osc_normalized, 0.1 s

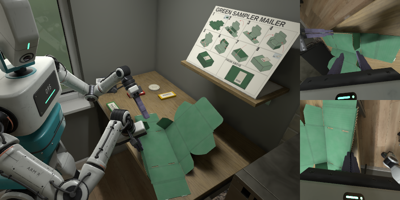R 499 -19 57, 28 25 -93, -93 -18 -33, 3. L 531 147 118, 46 -48 -75, -11 80 -59, 51. Base. Camera 506 -677 775, 4 83 -56, 100 -4 2

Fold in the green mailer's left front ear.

[0.000, 0.000, 0.000, 0.000, 0.000, 0.000, 1.00, 0.010, 0.000, 0.002, 0.146, -0.135, 0.053, 0.21, 0.000, 0.000, 0.000]
